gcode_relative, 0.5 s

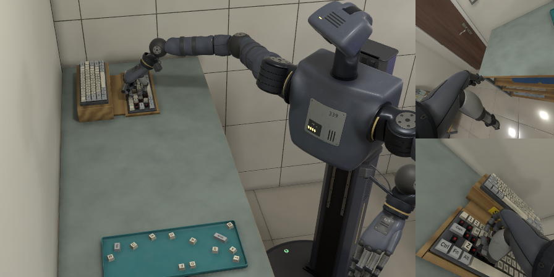R 167 -809 28, 0 1 -100, 81 -59 0, 4, tips 18 33 106, 18 59 108, 6 44 63, -10 42 56, -22 42 51. L 460 351 223, 0 0 -100, -100 0 0, 96, tips 15 12 123, 21 -106 124, 4 -106 125, -13 -107 122, -28 -104 102. Base. Camera 1396 694 1284, -59 -54 -61, -68 74 1

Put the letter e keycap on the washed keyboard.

T1 G91 G1 X0.3 Y-0.3 Z-3.4 A-0.3 B-0.4 C0.0 S1.1
T1 M100 (thumb) 0.2 -4.4 1.6
T1 M100 (index) -0.9 3.6 2.2
